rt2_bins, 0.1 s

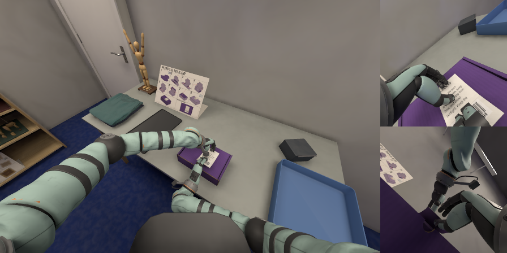R 394 -66 102, 75 -52 -42, 34 -23 91, 17, tips 13 23 104, 18 53 105, 3 52 105. L 456 -107 88, -18 -19 -97, -74 68 0, 25, tips 13 -20 104, 18 -58 106, 4 -57 103. Base. Head 0 45. Camera 98 0 685, 67 0 -74, 0 -100 0

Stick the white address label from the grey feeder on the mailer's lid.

0 128 127 127 134 139 128 201 128 128 128 128 128 128 128 128 128 128 128 128 128 128 128 169 128 128 128 128 128 128 128 128 128 128 128 128 128 128
